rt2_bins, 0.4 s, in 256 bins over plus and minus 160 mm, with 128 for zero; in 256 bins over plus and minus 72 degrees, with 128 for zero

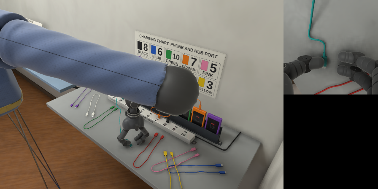R 542 -359 858, -4 -1 -100, 95 -32 -4, 25, tips 0 -24 159, 15 23 160, -15 23 160. Base. Camera 39 -950 1661, 58 61 -54, 73 -69 1

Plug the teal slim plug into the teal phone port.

0 127 129 127 128 128 128 212 128 129 129 128 126 128 128 126 128 128 128 128
